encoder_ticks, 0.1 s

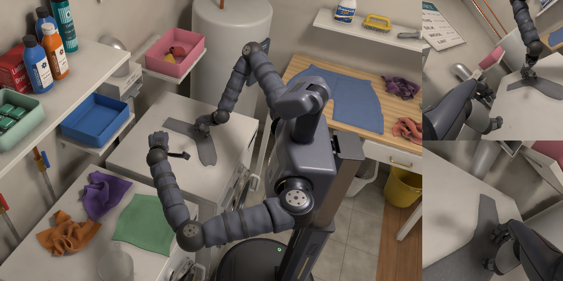R joints -55 119 2 122 23 -56 137, 409 -450 871, 2 -3 -100, 71 -70 4, 42, tips 15 18 124, 21 75 125, 4 75 125, -13 76 122, -27 78 109. L joints 79 21 -79 87 107 -38 -31, 540 -123 1092, 6 -43 -90, -11 89 -43, 41, tips 15 -19 124, 21 -75 126, 4 -75 126, -13 -75 122, -28 -78 110. Torso joints 746. Base. Camera 334 937 2224, 1 -70 -71, -100 -8 6
1425,3400,2071,3433,2305,1416,3612,42,15,18,124,21,75,125,4,75,125,-13,76,122,-27,78,109,2951,2288,1147,3036,3264,1616,1698,41,15,-19,124,21,-75,126,4,-75,126,-13,-75,122,-28,-78,110,746,0,0,2048

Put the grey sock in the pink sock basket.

1402,3398,2085,3422,2296,1419,3617,41,15,19,124,21,74,125,4,75,125,-13,75,122,-27,78,109,2951,2285,1148,3031,3266,1615,1695,41,15,-18,124,21,-75,126,4,-75,125,-13,-75,122,-28,-77,109,746,0,0,2048
